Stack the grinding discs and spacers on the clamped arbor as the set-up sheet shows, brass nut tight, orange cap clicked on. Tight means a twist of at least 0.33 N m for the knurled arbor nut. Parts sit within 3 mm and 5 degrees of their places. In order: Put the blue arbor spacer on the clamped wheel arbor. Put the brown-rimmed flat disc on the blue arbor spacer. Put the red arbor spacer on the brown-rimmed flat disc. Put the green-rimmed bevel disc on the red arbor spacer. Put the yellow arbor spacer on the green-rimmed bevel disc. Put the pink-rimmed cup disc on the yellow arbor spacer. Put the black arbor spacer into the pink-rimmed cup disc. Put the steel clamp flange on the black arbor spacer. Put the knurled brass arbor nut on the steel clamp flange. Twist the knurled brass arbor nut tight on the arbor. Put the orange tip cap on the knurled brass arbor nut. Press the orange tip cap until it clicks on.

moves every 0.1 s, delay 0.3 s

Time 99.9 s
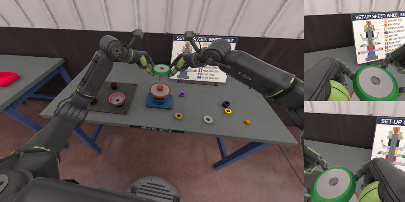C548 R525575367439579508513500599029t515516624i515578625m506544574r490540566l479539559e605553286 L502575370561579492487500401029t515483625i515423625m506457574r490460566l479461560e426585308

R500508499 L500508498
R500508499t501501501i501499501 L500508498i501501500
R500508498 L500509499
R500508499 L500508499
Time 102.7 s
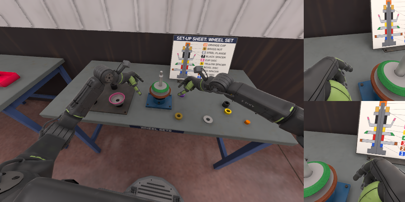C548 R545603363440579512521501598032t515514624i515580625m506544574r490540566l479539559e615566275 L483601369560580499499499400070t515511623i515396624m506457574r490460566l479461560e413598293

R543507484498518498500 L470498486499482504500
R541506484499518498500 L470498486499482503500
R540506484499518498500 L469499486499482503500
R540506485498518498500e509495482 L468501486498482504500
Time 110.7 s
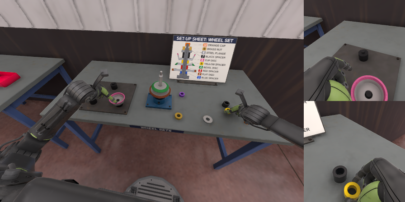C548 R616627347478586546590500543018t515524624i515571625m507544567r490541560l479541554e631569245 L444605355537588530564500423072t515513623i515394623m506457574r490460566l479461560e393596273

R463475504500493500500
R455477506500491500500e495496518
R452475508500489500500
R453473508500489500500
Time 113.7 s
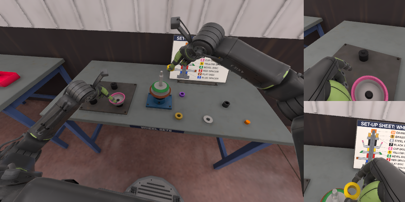C548 R525566365454586520540500592019t514523624i515570625m507544567r490542559l479541554e599549291 L445605355537588530564500423072t515513623i515394623m506457574r490460566l479461560e393596273

Rt502505499
hold
hold
hold
hold
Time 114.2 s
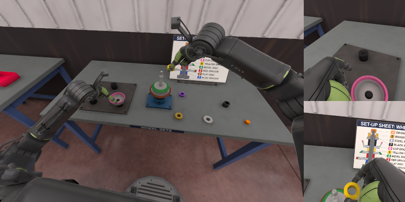C548 R526566365454586520540500592019t515524624i515570625m507544567r490542559l479541554e599549291 L445605355537588530564500423072t515513623i515394623m506457574r490460566l479461560e393596273

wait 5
R500499499 L501499499
R495499501 L505503502
R488499503 L510509506
R480501506 L512515509
R477505508 L512519508
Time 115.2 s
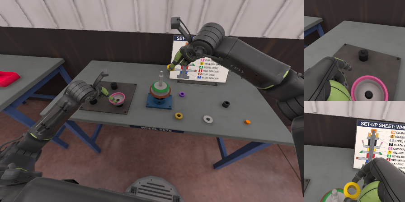C548 R525566365454586520540500592019t516524624i515570625m507544567r490542559l479541554e599549291 L445605355537588530564500423072t515513623i515394623m506457574r490460566l479461560e393596273

R482510506t499505499 L508517505
R492514502500500500500 L504512501
R499515499 L502504499
R501515498 L502500499
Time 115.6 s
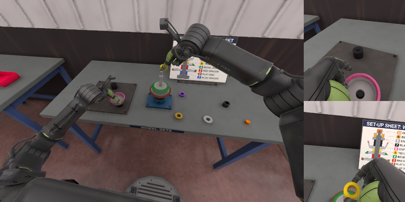C548 R516569368454586520540500592019t516524624i515570625m507544567r490542559l479541554e591549295 L450613359537588530564499423072t515513623i515394623m506457574r490460566l479461560e399601274

R501515499 L501499499
R501516499
R501522499
R501528499
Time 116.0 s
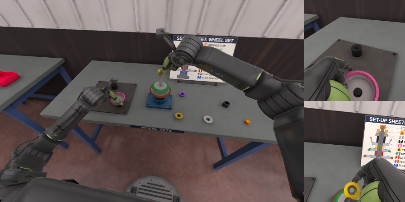C548 R515575368454586520540500592019t515524624i515571625m507544567r490542559l479541554e591552295 L450615360537588530564500423072t515513623i515394623m506457574r490460566l479461560e399602274

R501530499
R501527498
R501520498
R501511499
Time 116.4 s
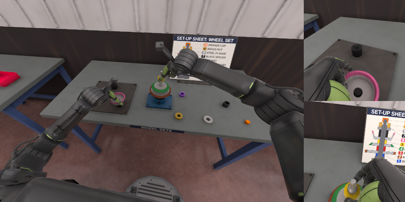C548 R515586369454586520540500592019t515524624i515571625m507544567r490542559l479541554e591557294 L450615359537588530564500423072t515513623i515394623m506457574r490460566l479461560e399602274

R501504499
hold
hold
hold
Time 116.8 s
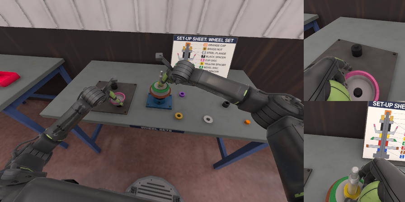C548 R515594368454586520540500592019t515524624i515571625m507544567r490542559l479541554e592562294 L450615359537588530564500423072t515513623i515394623m506457574r490460566l479461560e399602273

hold
Rt501505499 L502498500
hold
L501499499
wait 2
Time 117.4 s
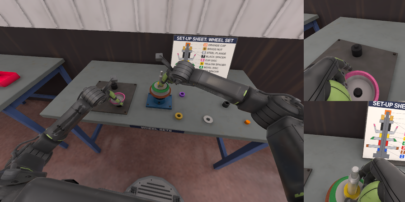C548 R515594368454586520540500592019t515524624i515571625m507544567r490542559l479541554e592562294 L450615360537588530564500423072t515513623i515394623m506457574r490460566l479461560e399602274

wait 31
Rt500504500i500497500 Lt500493502i500512502
Rt500501500i500499500 Lt500488501
Rt500499500i500501500 Lt500492501
Rt500496500i500503500 Lt500499500
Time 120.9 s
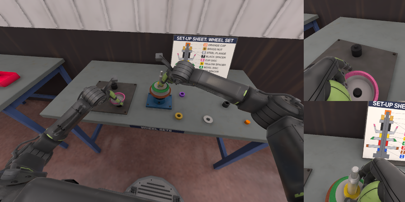C548 R515594368454586520540500592019t515524624i515571625m507544567r490542559l479541554e592562294 L450615360537588530564500423072t515512623i515395623m506457574r490460566l479461560e399602274

Lt500497501i500508501m500500499r500500499l500500499
Rt500497500 Lt500491503i500512502m500500497r500500497l500500497
Rt500498500m500500504r500500502l500500502 Lt500487503i500513502
Ri500501500m500500505 Lm500500497r500500497l501500497
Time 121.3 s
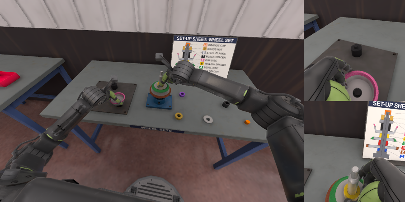C548 R515594368454586520540500592022t515521624i515573625m507544567r490542559l479541554e592562294 L450615360537588530564500423062t515507624i515404625m506457574r490460566l479461560e399602274

Rm500500506 Lt500486502m500500497r500500497l501500498
Rr500500502l500500502 Lt500487502i501513501m500500497l501500498
R502499498t500495500i500505500 Lm500500497r500500497l500500498
R508497496m500500501r499500502
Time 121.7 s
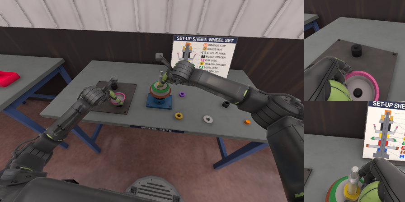C548 R515594368454586520540500592025t515519624i515574625m507544571r490542561l478541555e592562294 L450615360537588530564500423060t515506625i515405626m506456570r490460563l479460556e399602274

R516496493r499500502l500500502 Lm500500497r500499497l500500498
R526495490500501500500
R534497489500502500500 Lm500500497r500499498l500499498
R543503489500505500500r500499501l501499501
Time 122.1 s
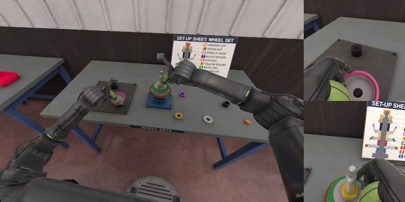C548 R519594367454586520540500592032t515515624i515579625m506544574r490542563l478541557e595562292 L450615360537588530564499423060t515506625i515406625m506456567r490460559l479460554e399602274

R549508490500507500500
R552512492500509501500 Lt499488502m500499499r499499499l500499499
R552515493500511501500r500499501
R552515493500512500500 L501498499
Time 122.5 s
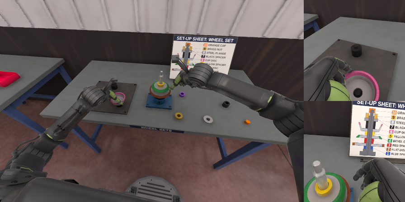C548 R533594363455586523545500589032t515514624i515579625m506544574r490541565l478540559e604562286 L450615360537588530564499423060t515506625i515406625m506456564r490459557l479459552e399602274

R552514493501513500500 L501497499t500487502r500498499
R552512493500513500500 L501495499
R553510493500513500500 L500494499
R553509493500513500500 L500495499
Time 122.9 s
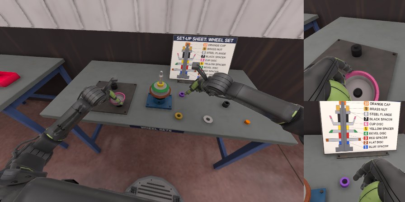C548 R556601361459586530559500581033t515514624i515579625m506544574r490540566l479539559e616565275 L450615360537588530564499423060t514506625i515405625m506455563r490458557l478459551e399602274

R553509492500513500500 L500495499
R553509492500513500500
R553508492501513500500
R552510492501512500500
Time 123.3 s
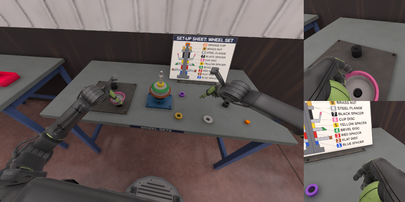C548 R579606359465586538574500567033t515514624i515579625m506544574r490540566l479539559e624566264 L450614360537588530564500423060t514506625i515405625m506455563r490457556l478458551e399601274

R550511493500511500500
R544513493500509500500
R536513494500507500500
R524511496500504500500
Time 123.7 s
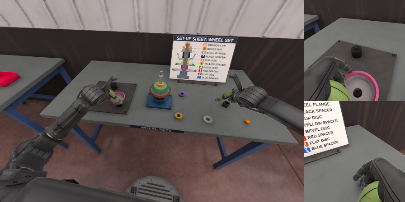C548 R603610356473585544585500552033t515514624i515579625m506544574r490540566l479539559e629565254 L450613360537588530564500423060t514506625i515405625m506455563r490457556l478458551e399601275

R513507498
R505503498500501500500
Lt502488502
hold
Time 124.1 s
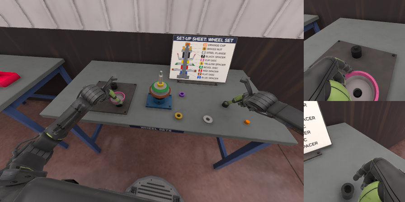C548 R617616354476585546589500545033t515514624i515579625m506544574r490540566l479539559e631566248 L450613360537588530564500423060t514506625i515405625m506455563r490457556l478458551e399601275

hold
hold
hold
R498498500e500497502
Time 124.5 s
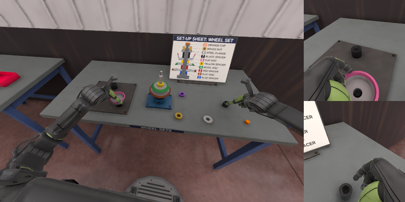C548 R618616354477585546590500544033t515514624i515579625m506544574r490540566l479539559e631566248 L450613360537588530564500423060t515506625i515405625m506455563r490457556l478458551e399601275

L499498498
hold
hold
L500498499
L502494500
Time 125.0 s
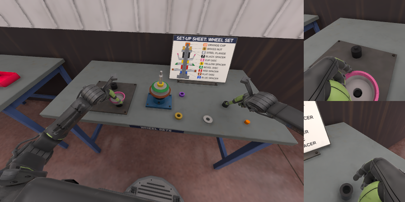C548 R617616354477585546590500544033t515514624i515579625m506544574r490540566l479539559e631565249 L450613360537588530564500423060t515506625i515405625m506455563r490457556l478458551e399601275

L506489500
L512480500500502500500
L517472501500505500500
L522463502501507500500e512489526
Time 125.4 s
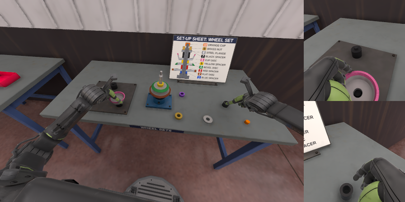C548 R617616354477585546590500544033t515514624i515579625m506544574r490540566l479539559e631565249 L450612360537588530564500423060t515506625i515406625m506455563r490457556l478458551e399601275

L526457502500510500500e515485531
L528455503500511500500e518483534
L529455503500512500500
L530455503500513500500
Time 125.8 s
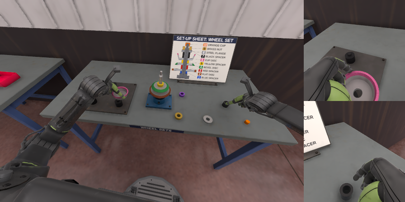C548 R617616354477585546590500544033t515514624i515579625m506544574r490540566l479539559e631565249 L459599361540588528557500418060t515506625i515406625m506455563r490457556l478458551e405597287

L530456503500513500500
L531457503500512499500
L532459503500511499500
R499499499 L531465502501509500500e523474522
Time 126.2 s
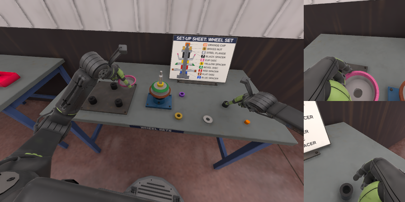C548 R617616354477585546590500544033t515514624i515579625m506544574r490540566l479539559e631565249 L471582362543588520543500410060t515506625i515406625m506455563r490457556l478458551e412591298

L528473502501507500500e513472517
L520483501e507482510
L511491500500502499500
L505496500
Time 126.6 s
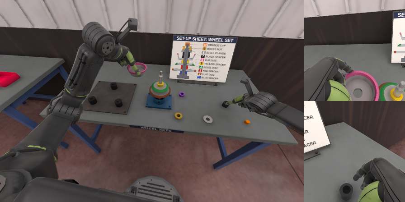C548 R617616354477585546590500544033t515514624i515579625m506544574r490540566l479539559e630565248 L485566363546588513527500404060t515506625i515406625m506455563r490457556l478458551e423580310

hold
hold
hold
hold
